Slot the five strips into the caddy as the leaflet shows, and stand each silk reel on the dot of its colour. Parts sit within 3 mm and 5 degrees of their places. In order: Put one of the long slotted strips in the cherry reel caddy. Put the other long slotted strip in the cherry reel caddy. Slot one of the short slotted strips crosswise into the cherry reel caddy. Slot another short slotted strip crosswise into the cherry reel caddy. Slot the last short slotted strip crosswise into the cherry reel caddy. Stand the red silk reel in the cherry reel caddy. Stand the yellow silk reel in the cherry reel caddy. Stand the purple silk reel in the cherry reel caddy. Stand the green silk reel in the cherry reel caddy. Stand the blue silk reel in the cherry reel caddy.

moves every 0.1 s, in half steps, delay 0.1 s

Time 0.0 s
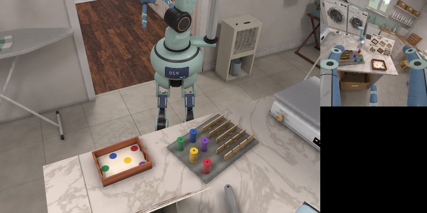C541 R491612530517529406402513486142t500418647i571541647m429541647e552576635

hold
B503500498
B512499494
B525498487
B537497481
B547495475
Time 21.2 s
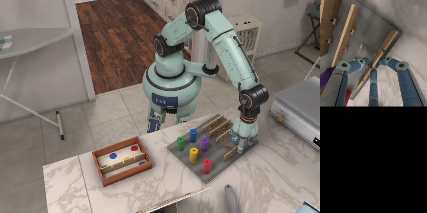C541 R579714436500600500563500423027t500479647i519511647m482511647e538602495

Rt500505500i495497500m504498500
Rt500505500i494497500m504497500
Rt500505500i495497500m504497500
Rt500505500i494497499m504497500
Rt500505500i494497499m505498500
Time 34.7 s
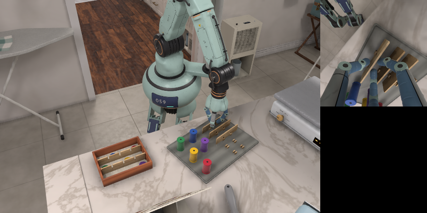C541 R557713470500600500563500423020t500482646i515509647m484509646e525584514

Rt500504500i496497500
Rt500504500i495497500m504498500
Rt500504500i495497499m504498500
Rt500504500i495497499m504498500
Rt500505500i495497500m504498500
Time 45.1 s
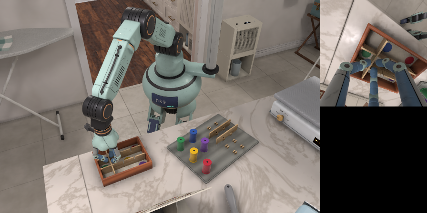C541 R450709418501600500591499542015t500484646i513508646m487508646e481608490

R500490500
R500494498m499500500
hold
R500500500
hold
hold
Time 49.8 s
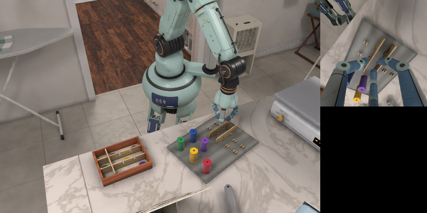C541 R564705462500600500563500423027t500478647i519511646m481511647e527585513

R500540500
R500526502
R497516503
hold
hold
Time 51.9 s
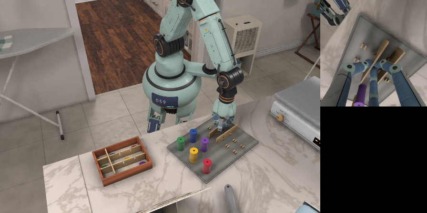C541 R563713462500600500563500423001t500490646i505505645m494505644e528587510

Rt500531476i466479463m533480466
R500494500t500530477i467479464
R500482500
R497462495497498497500t500529478
R488440487493494494500
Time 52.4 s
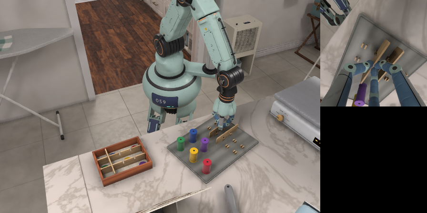C541 R563711462500600500564500423000t500491645i505505645m495505644e527585512

R472432476488488491500
R455438462480482490500
R444446455473476490500
R440460456471476494500
R438470456470478498500
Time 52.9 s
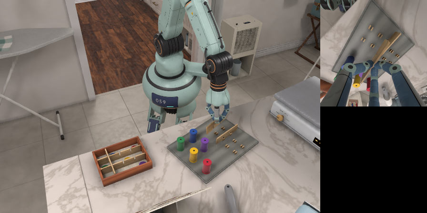C541 R553694453510598483574481436000t500491645i505505645m495505644e515578525

R437476458469478502500
R436480464469480504500
R434482472468480505500
R433484479469480510500
R430488485468482514500
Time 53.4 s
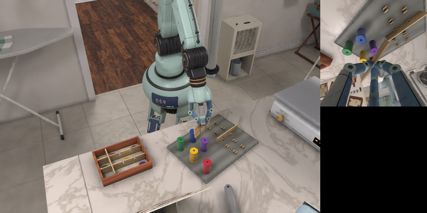C541 R537688443514591460585468457000t500491645i505505645m495505644e509575531

R427490488472482518500
R422490491477482524500
R417490495484482527500
R411492495491480531500
R411494493500480531500
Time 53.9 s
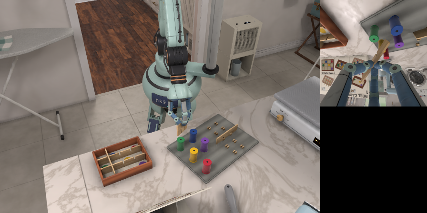C541 R515685439506581441596480482000t500491645i505505645m495505644e506573538

R414496490510480529500
R419498485517480524500
R423500475524480522500
R428504472526480520500
R427506470527478516500
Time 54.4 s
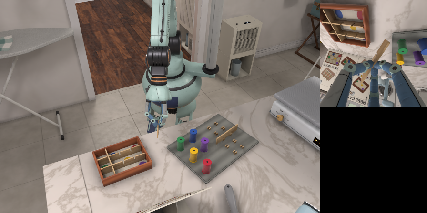C541 R495684436497587451600503499000t500491645i505505645m495505644e504575534

R429508470528476512500
R429512470528476510500
R429518470527476506500
R427522468526476502500
R431532471525476499500
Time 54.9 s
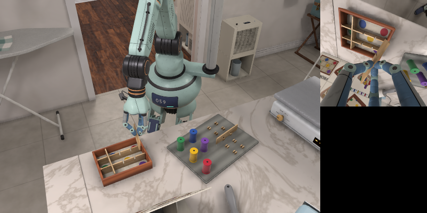C541 R473688428497597477596509526000t500492645i505505645m495505644e495585512

R436544474525476497500
R453548480519482496500
R474544486511490496500
R491530496504496499500
R498518500502500500500
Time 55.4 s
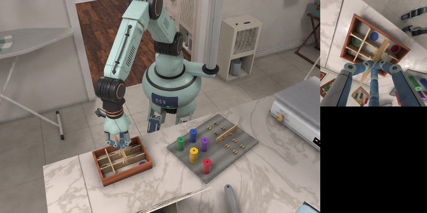C541 R461699423502600494590500543000t500492645i505505645m495505644e487597498

R500510500
R500506500
hold
hold
hold
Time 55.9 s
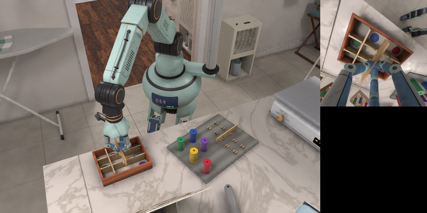C541 R460701423502600495591500542000t500492645i505505645m495505644e487597498

R500506502498500498500
R497512503497502497500
R498512502
R500510500
R502510500
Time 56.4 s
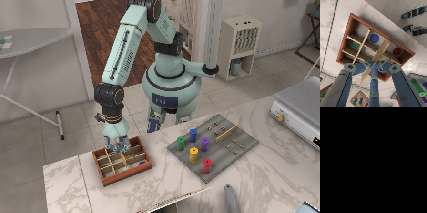C541 R460703423503600493591500542000t500492645i505505645m495505644e486597498

R500508500
R499506504
R499504504
R500502502502500500500
R500504500506500501500
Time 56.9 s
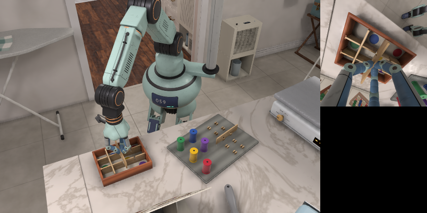C541 R460705424503600493591500542000t500492645i505505645m495505644e486598497

R500506500506500501500
R500508498505500503500
R500510498
R500514498502500500500
R500518498502500500500
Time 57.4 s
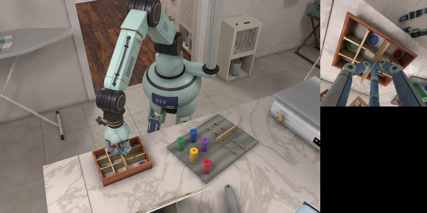C541 R460707423502600497591500541000t500492645i505505645m495505644e486600495

R500522500
R500522500
R500520500
R500516500
R500510500
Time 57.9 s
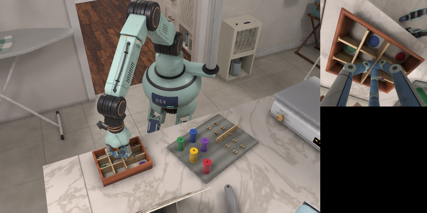C541 R460713423501600498591500541000t500492645i505505645m495505644e485603492

hold
hold
R500502502t500523485i473483475m526483477
R500498502t500508496i490493494m510494494
R500494500t500499500i501500500m499500500
R500492500t500497500i502501500m498501500
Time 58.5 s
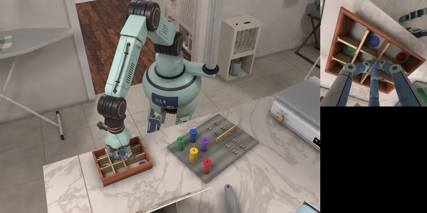C541 R460713423501600498591499541000t500490646i505505645m495505644e485603493

R500488500i502501499
R500482500
R500478500
R500478500t500500499
R500486500
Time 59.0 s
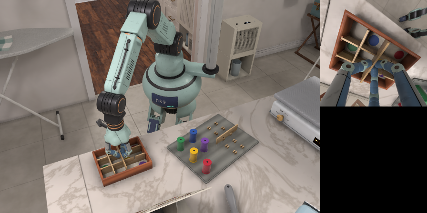C541 R460709423501600498591500541006t500488646i508507645m493506644e486601494

R500494500
hold
hold
hold
R500508500
R500516500
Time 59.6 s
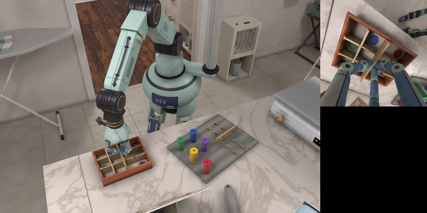C541 R460707423501600498591500541006t500487645i508507645m493506644e486601494

R500520500
R500518500
R500510500
hold
hold
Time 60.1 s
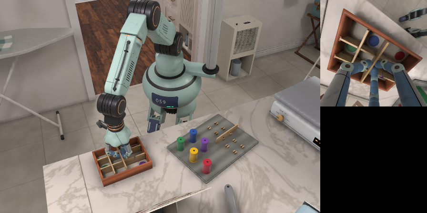C541 R460711423501600498591499541006t500487645i508507645m493506644e485602493

hold
Rt500499500i501501500m498501500
hold
hold
R500498500t500499501i503501501m497501501
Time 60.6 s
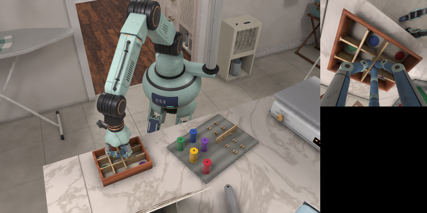C541 R460711423501600498591500541008t500487645i508507645m492507644e485602493

R500496500t500498501i504501501m496501501
R500492500t500498501i504501501m496501502
R500488500i503500501
R500486500i502500501m498500501
R500486500
